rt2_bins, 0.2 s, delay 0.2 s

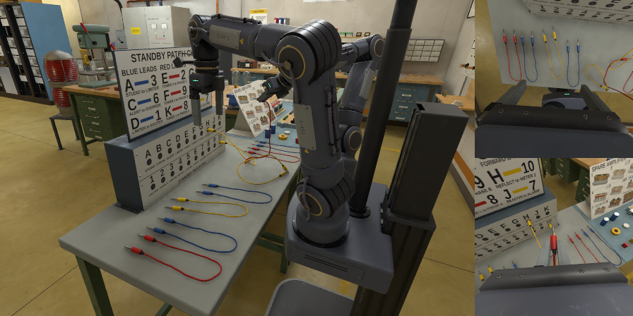R 371 -163 322, 71 -31 -63, -40 -92 0, 13. L 411 173 333, 0 0 -100, 0 -100 0, 110. Base. Camera 19 797 544, 39 -81 -43, -90 -44 1

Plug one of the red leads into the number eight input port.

0 132 137 153 127 124 157 255 128 128 128 128 128 128 0 128 128 128
